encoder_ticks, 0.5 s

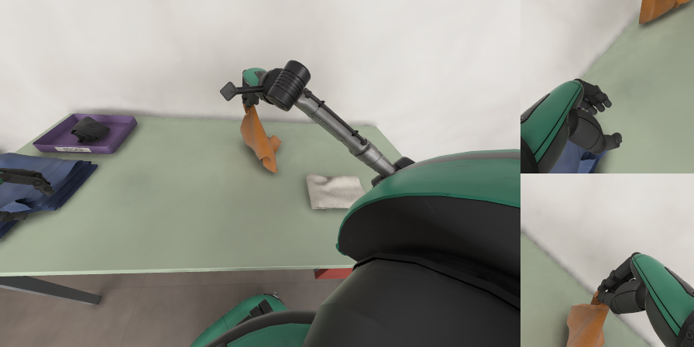R joints 29 57 -11 130 19 -77 50, 545 -309 1065, 50 -13 -86, 83 -21 52, 0, tips 16 40 124, 22 52 126, 4 50 126, -11 42 119, -28 49 109. L joints 54 57 -42 88 100 -57 -42, 579 235 929, 14 -21 -97, -56 79 -25, 47, tips 15 -16 124, 21 -78 126, 4 -78 125, -12 -79 121, -28 -80 109. Torso joints 244. Base. Head -34 41. Camera 123 -48 1296, 53 -42 -73, -56 -83 7
2381,2697,1927,3531,2261,1168,2621,0,16,40,124,22,52,126,4,50,126,-11,42,119,-28,49,109,2658,2692,1570,3052,3183,1402,1566,47,15,-16,124,21,-78,126,4,-78,125,-12,-79,121,-28,-80,109,244,0,0,2048,1657,2517

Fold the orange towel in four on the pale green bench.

2531,2616,1834,3537,2268,1107,2575,0,21,83,98,18,24,111,5,37,119,-11,43,119,-28,50,109,2657,2692,1571,3051,3183,1402,1565,47,15,-16,124,21,-78,126,4,-78,125,-12,-79,121,-28,-80,109,244,0,0,2048,1657,2517
